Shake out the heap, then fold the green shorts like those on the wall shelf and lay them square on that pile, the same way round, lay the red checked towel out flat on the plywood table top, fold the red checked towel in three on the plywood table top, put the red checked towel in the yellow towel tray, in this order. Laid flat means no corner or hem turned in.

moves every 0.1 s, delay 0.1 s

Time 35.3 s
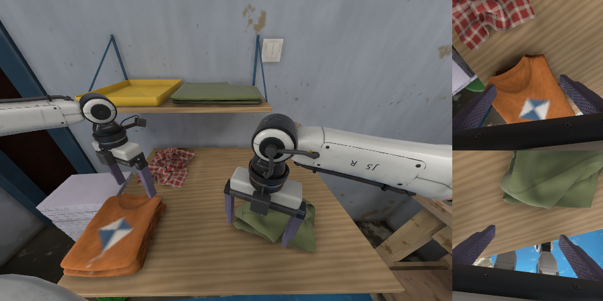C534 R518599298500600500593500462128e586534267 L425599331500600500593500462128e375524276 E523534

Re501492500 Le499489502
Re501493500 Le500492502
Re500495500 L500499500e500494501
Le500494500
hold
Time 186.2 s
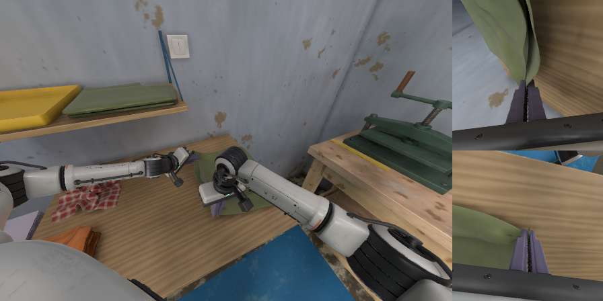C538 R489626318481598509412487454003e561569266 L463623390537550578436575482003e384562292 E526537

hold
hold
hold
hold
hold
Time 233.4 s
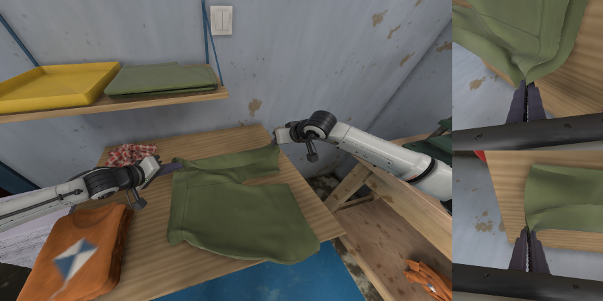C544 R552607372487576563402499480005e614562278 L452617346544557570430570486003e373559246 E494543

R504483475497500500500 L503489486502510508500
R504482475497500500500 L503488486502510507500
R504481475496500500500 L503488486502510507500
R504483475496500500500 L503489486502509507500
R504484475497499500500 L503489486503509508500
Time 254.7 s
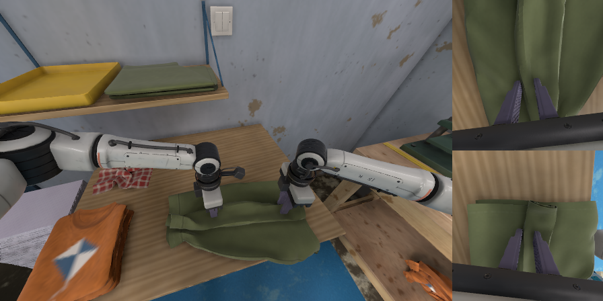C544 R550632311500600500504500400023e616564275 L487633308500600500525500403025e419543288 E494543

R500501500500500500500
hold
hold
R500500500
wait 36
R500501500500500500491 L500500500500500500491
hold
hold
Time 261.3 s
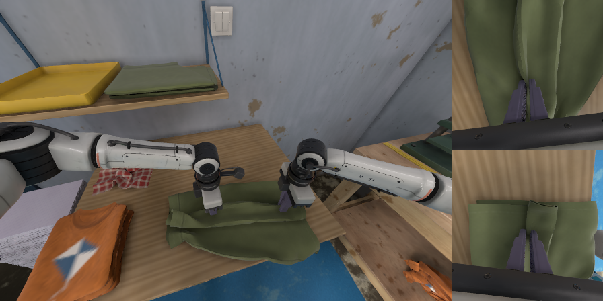C544 R550632311500600500504500400009e616564275 L487633308500600500526500403003e418543288 E494543

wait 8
L500501501
hold
hold
hold
L500500501
R500502500 L501498500499500500500
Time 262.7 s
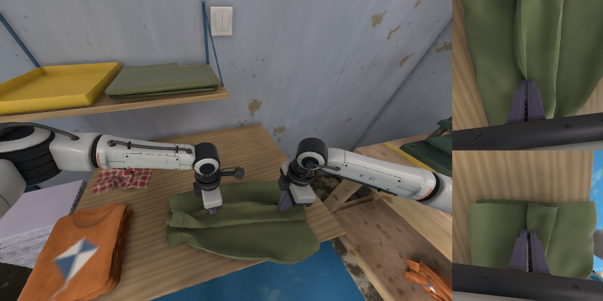C543 R550631311500600500505500400005e616563276 L487633308500600500525500403002e418543288 E494543

R500500499499500500500 L501495499
R501496497498500500490 L501492497498501500500
R501492495497500500500 L501488495496501499500
R501489493496500500500 L502485493495500499500
R500487492495500500500 L503484491495500499500
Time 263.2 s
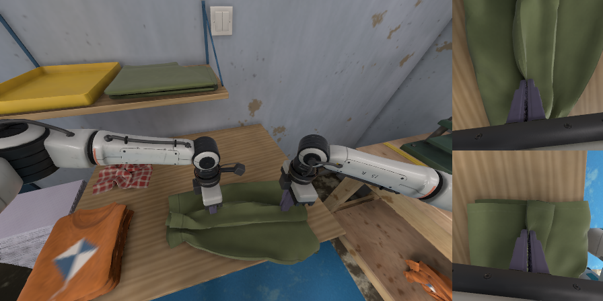C544 R550629309500600496505496400003e616563276 L488628306501600496525496403002e418541288 E494543

R501487491494500499500 L503484489494500499500
R501488489494500499500 L503484488494500499500
R500489487495500500500 L503486487495500499500
R501490486495500500500 L504488484495500499500
R501492486494500500500e500499500 L504489484495500499500e500495500
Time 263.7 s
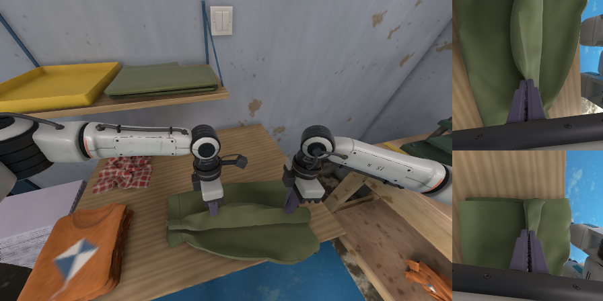C544 R550622303500599487504487401003e616561277 L490620300503599487524486404002e417539288 E494543

R501494486495500500500e501496500 L504491485495500499500e500495500
R500495488496500500500e501497500 L503493487496500499500
R500496491497500500500 L503494490497500499500
R500498494 L502496494
R500499498499500500500 L500499498499500500500
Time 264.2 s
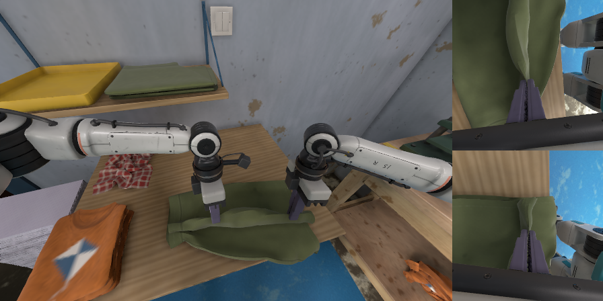C544 R551619297501598480504480402003e617559276 L492616293505598480524479405002e417537287 E494543

hold
L500500500
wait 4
L500499499
hold
L500500500
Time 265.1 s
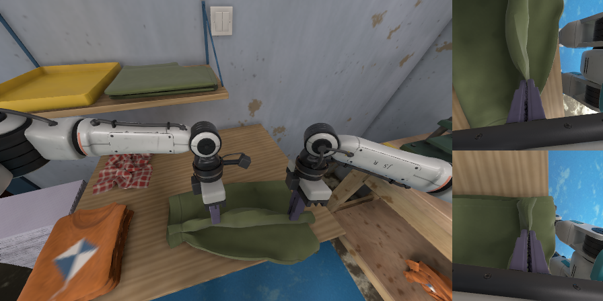C544 R551619297501598480504480402003e617559276 L492615293505598479524479405002e417537287 E494543

hold
R500500499
R500501496 L501502496
R501503492499500500500 L502504492
R502504488498500499500 L503506489499500500500
R502505485498500499500 L503508487498500499500
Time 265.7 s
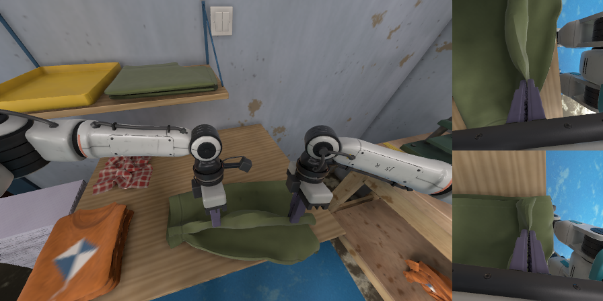C544 R551620295501598479504479402003e617560276 L492617290505598479524479405002e417538288 E494543

R501506484497500500500 L504510485498500499500
R501507483497500500500 L504511484498500499500
R501510484 L504512485
R501512486 L503513486
R501512488 L503514488
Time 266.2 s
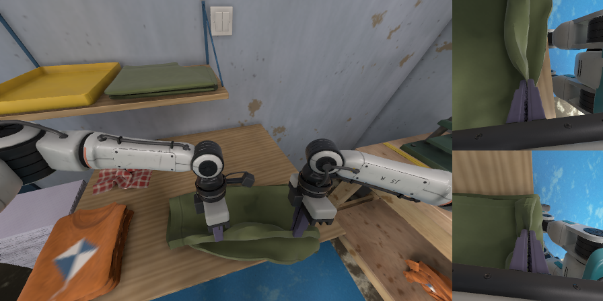C544 R551624286501597476504476403003e619561273 L494623282506597477524476406002e417542288 E494543

R501512490 L503513490
R501510492 L502511491
R501508493 L501508494
L501504497
hold
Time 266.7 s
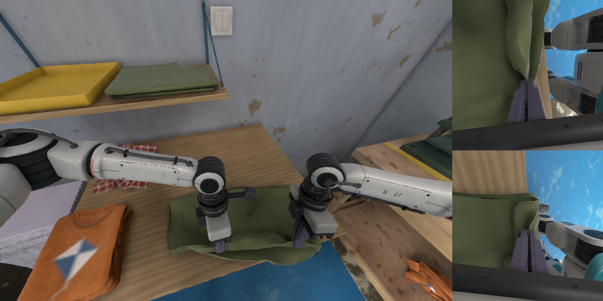C544 R552629282501597476504476403003e621562270 L495628278506597477524476406002e418546288 E494543

hold
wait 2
R502497496500500500521
R505494493500500500523
R509490495
R512488498500499501519
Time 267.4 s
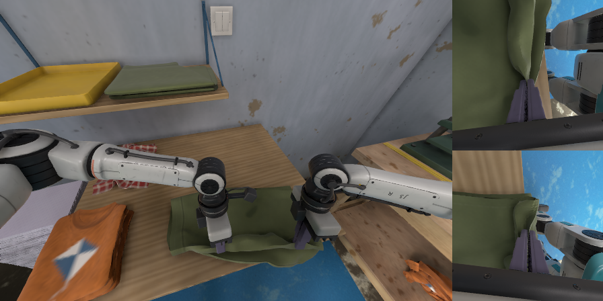C544 R553628280501597476504476403003e622561268 L495628278506597477524476406002e418546288 E494543

R516486505501498502500
R520486512503498504500
R522486518504498504500
R523486521504498504500
R524486523503497504503
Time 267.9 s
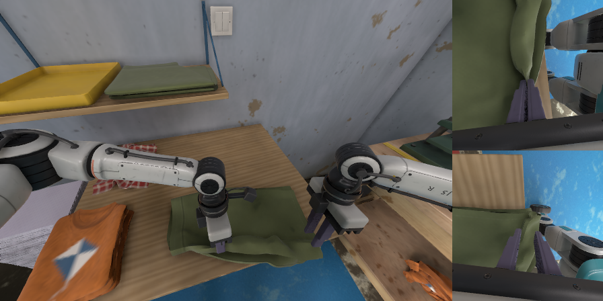C544 R562621284497598480508480402027e629553260 L495628278506597477524476406002e418546288 E494543

R524486522503497504500
R523486523504498504500
R523487523504498504500
R522488524503497504500
R521488525502497504500
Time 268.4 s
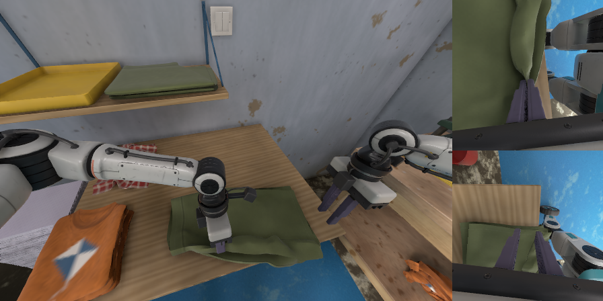C544 R575613297490598486514488402030e634546252 L495628278506597477524476406002e418546288 E494543

R521489527502497504500
R519490527502497505500
R518490527502496505500
R517491526502496504500
R515492523501497503500
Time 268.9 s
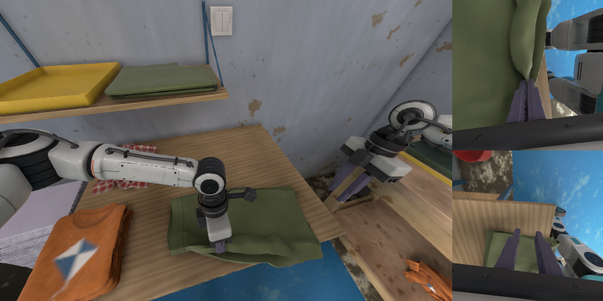C544 R586607311481597488521493403030e633546253 L495628278506597477524476406002e418546288 E494543

R513493520501498503500
R510495516501498502500
R508496511501499501500
R504498507
hold
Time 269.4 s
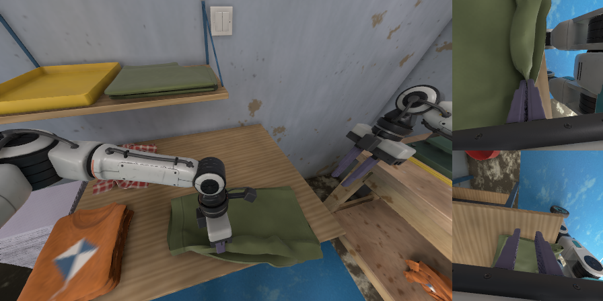C544 R592603321476596489526495404030e631547258 L495628278506597477524476406002e418546288 E494543

hold
hold
L501500498499499499510
L502500495498499497525
L504499493497499494500
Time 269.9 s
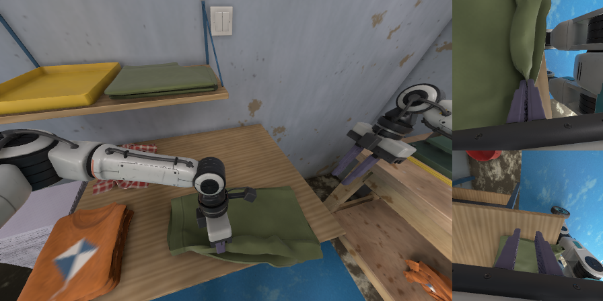C544 R592603322476597489526496404030e631547258 L495628278506597477524476406002e418546288 E494543

L507499492496499492540e486506495
L509499491496500490540e485507494
L511499491497501488526e485509493
L514499492499502487500
L517500493502504487508
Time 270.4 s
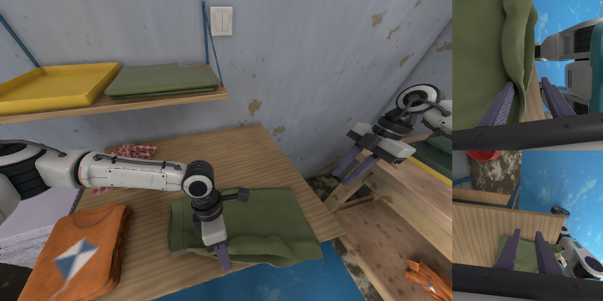C544 R592603322476597489526496403030e631547258 L500628273522593471520466408056e411550285 E494543

L519500493503505487500
L520499494504504487506
L520500494504504488500
L521500494503503489500
L522500495502501491500
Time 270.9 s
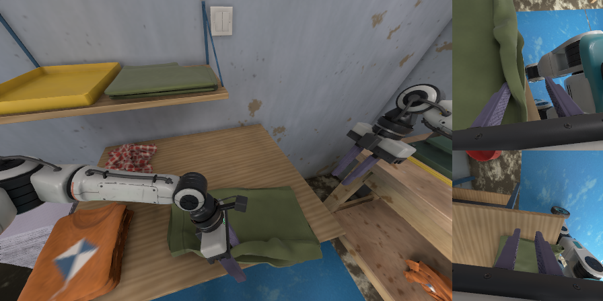C544 R592603322476597489526496403030e631547258 L510628270542587473504469405070e408556282 E494543

L522501496502500494500
L522501497503499495500
L521501497503499496500
L519500497502499496500
L516501498502498496500
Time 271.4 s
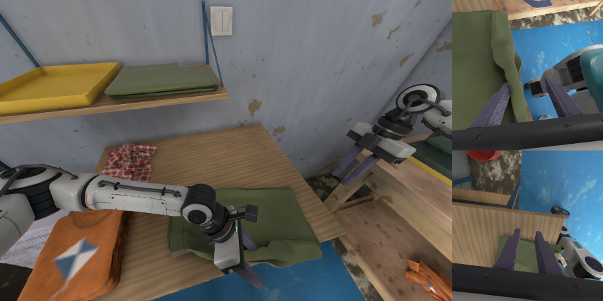C544 R592603322476597489526496403030e631547258 L522628267552583477500473404070e413561282 E494543

L513501499
L509500499e507499503
L505500500500500499500
L501500500
hold
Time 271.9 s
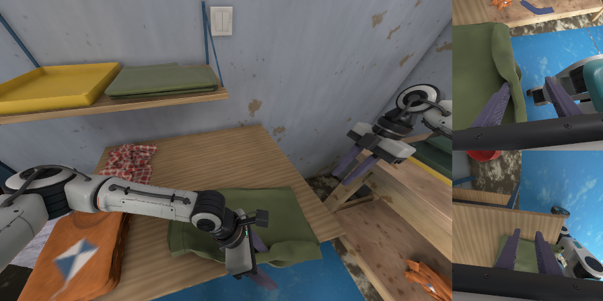C544 R592603322476597489526496403030e631547258 L528629267555581479501475403070e417563283 E494543

hold
hold
L503500498
L507500496500501499500
L510500494501501498500
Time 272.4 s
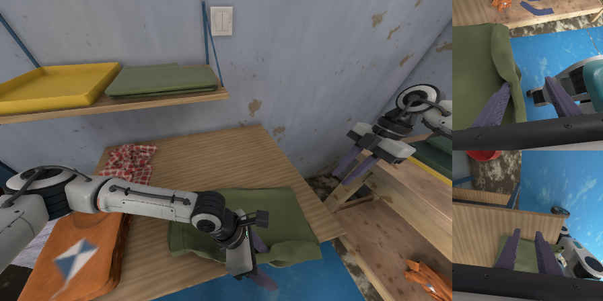C544 R592603322476597489526496403030e631548258 L529629266556581479501475403070e417563283 E494543

L513500493501501498500
L515500492501502497500
L517501492501502497500
L518501492500502497500
L519500494500502497500
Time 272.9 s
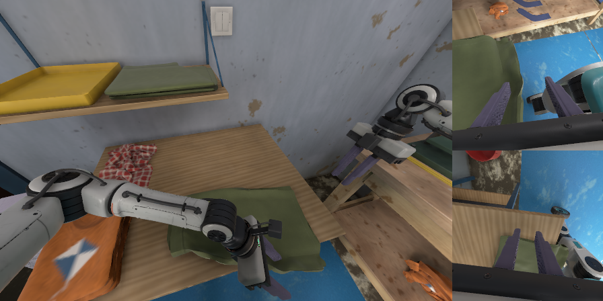C544 R592603322476597489526496403030e631548258 L536629263558578479497476403070e422566284 E494543

L519500495500502497500
L519501495501501497500
L517501496501501497500
L514500496500501498500
L512500497
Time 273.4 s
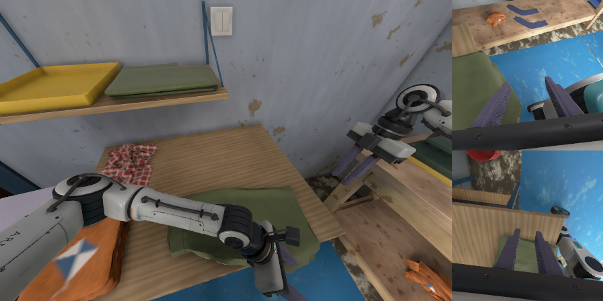C544 R592603322476597489526496403030e631548258 L546629260562575477492477403070e430570284 E494543

L509500497500500499500
hold
L501500500
hold
hold
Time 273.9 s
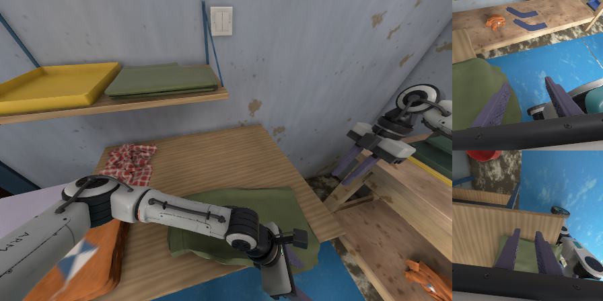C544 R592603322476597489526496403030e631548258 L550629259563575477492477403070e434571284 E494543

hold
hold
hold
hold
hold
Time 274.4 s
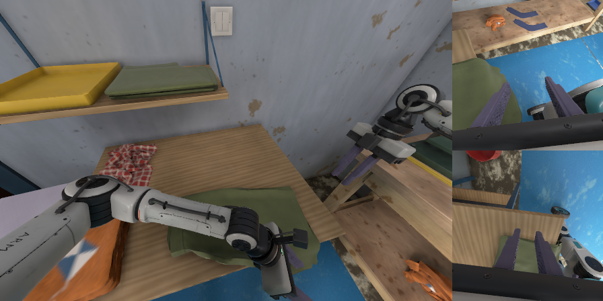C544 R592603322476597489526496403030e631548258 L550629259563575477492477403070e434571284 E494543

hold
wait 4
R498501500500498500500 L500499500
R497502500501497500503 L499498501500500501500
R495503500502494500500 L498496501499499503500
R494504500503491499506 L498495501498497504497
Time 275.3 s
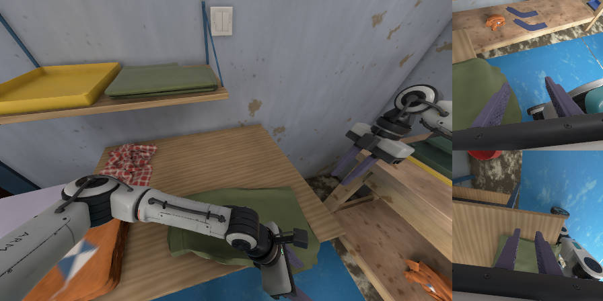C544 R592604322477597489528496404030e631548258 L550629259562575477492477403070e434571284 E494543

R492505501504489499500 L498495501497497505500
R490505501504488500509 L497494502497497505500
R490506500504487500500 L497493502497497506500
R490506500504487500503 L497492502498497506497
R490506501504487500500 L497493502498497506500e506488505
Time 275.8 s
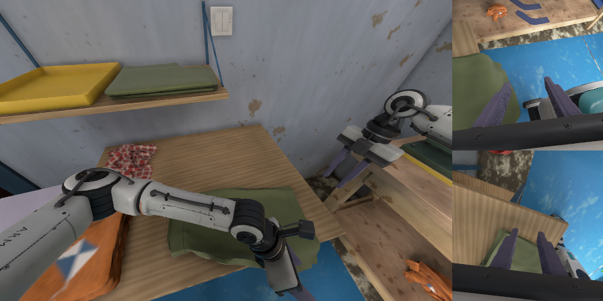C544 R588606322479597491545502411039e630549259 L548626260557579477499472404067e436567286 E494543

R490506501504487500503 L496493502497496505500e505489504
R491506501504487499500 L497493502497496505500
R490505500504487499503 L497493502497497506497
R490505500504487500500 L497493502497497506500
R490506501504487500500 L496493502497497506500
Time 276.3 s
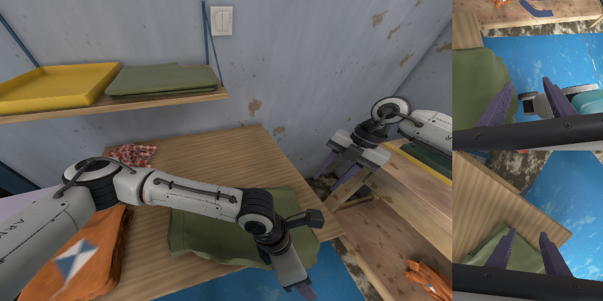C544 R582610322482598494568508427048e630550261 L546622261549584476509467406061e439561288 E494543

R490506501504488500500e500498501 L495493502498496506500
R491506501504489500500e500498501 L494494503498495506500
R492505500503490500500 L492494505498492506500
R492506500502492499503 L490494506498489507497
R493507500502493499500 L488494507499488507500
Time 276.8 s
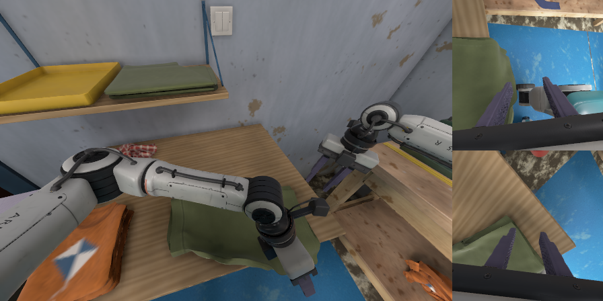C544 R577613323483599497582512445048e629550262 L543618263542588476522465409061e441557289 E494543

R493507500502493500500 L488495507499489507500
R493506500501492500500 L488495506499489508497
R493506501501492499500 L488495506498489508497
R493507501502493499500 L488495506498489507500
R493506500502493499500 L488495507499488507500
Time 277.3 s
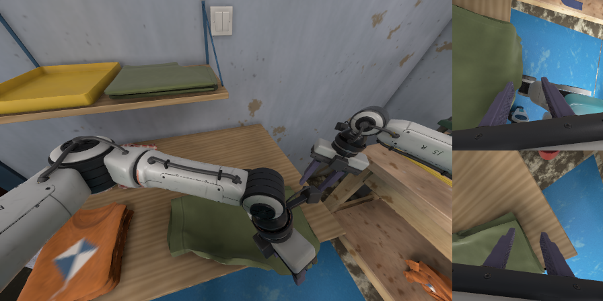C544 R573616323485599498590513457051e627552264 L537615266534592482546467418055e440551290 E494543

R493506500502493499500 L488494506499488508500
R493506500502493500500 L488494506499489508500
R493507501502493500500 L488495506499489507500
R493507501501493499500 L488495506499489507497
R493506500501493499500 L487494506498489508500e500487501
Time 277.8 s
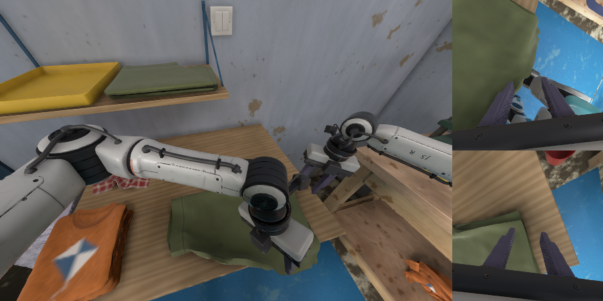C544 R569620323486599500595513470051e626554265 L530612270524596487568474431055e439545291 E494543

R493506500502493499500 L487494506499489508500
R493506500502493500500 L488495505499488507497
R494506500502493500500 L488495505499489507500
R495505501501493499500 L489495505499490507500
R495504501501494499500 L491496504499491506500
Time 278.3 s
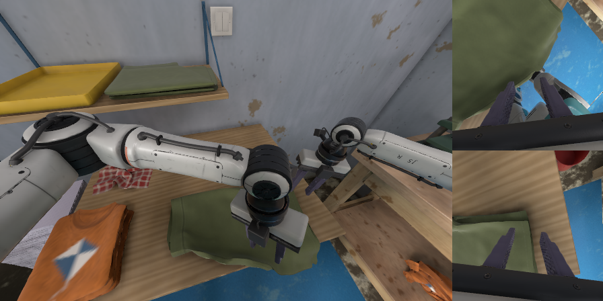C544 R565623323487599501598513484051e625556267 L523609273514598489584483448051e440540291 E494543

R496503501501496500500 L493497503499494504500
R497503500501498500500 L495498502499496502500
hold
hold
L500500500
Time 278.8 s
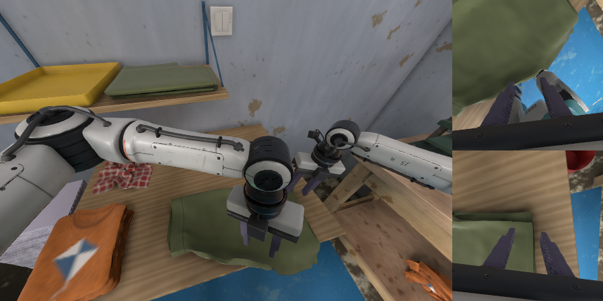C544 R563625323488599501599512491051e624557268 L520607274508599488590487458051e439538291 E494543

hold
R500501500
R500506499500498500500
R500512499500496500500
R500515499500496500500
R499515499500496500500
R499514499500496500500
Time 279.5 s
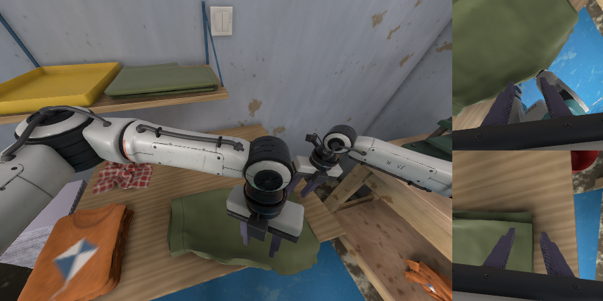C544 R563629323488599501599512495051e623558268 L520607274508599488590487458051e439538291 E494543

R500513499500497500500
R500509500500498501500
R500503500
hold
hold
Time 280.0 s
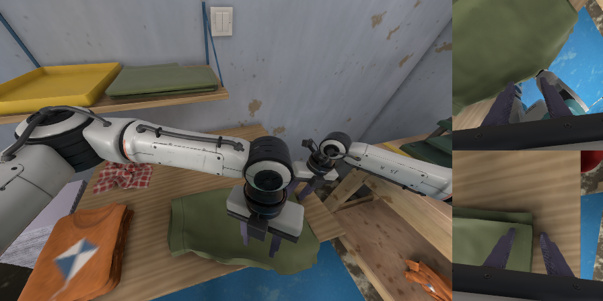C543 R563634323488599500599512500051e623560269 L520607274508599488590487458051e440538292 E494543

R500505500500500500500
R500506500500500500491
hold
R499506500500500501483
R494505500
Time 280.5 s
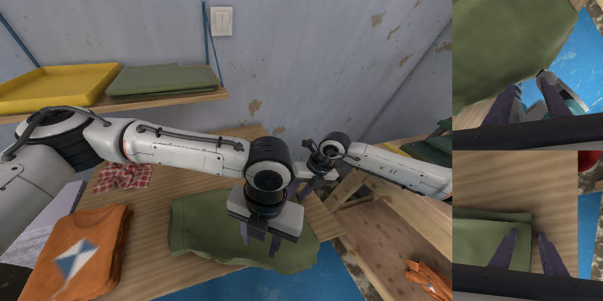C543 R564634323490599500599510499035e623560269 L520607274508599488590487458051e439538292 E494543

R493505500500500502490
R492505500
R495505500500500502492
R495505500
R497505499499500500491 L500500501
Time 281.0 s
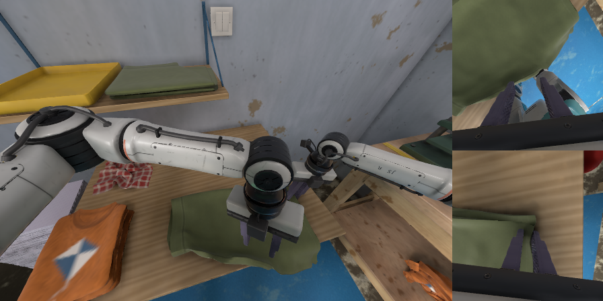C543 R562634323488599501599512500017e622561269 L520607274508599488590487458051e440538292 E494543

R496505499
R497505499500500500495
R497505499500500500495
R498505498
hold
